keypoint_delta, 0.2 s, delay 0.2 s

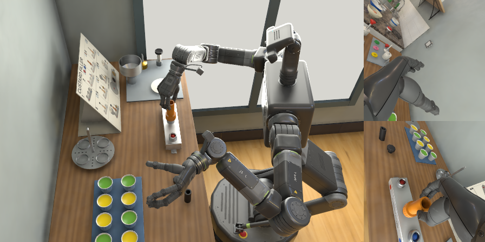R -31 1154 1163, 0 100 -2, -58 -1 -81, 26, tips 14 26 124, 23 67 125, 5 67 125, -10 43 56, -22 42 51. L -75 903 600, -100 -2 -9, -9 -3 100, 96, tips 15 12 123, 21 -106 124, 4 -106 125, -13 -107 122, -28 -104 102. Base. Camera 1302, 1 73 68, 100 -1 0

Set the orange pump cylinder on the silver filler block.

R500520500492501488509501512t502520494i499490497m500489496r500500500l501500500 L500500500500500500500500500t500500500 B500500500
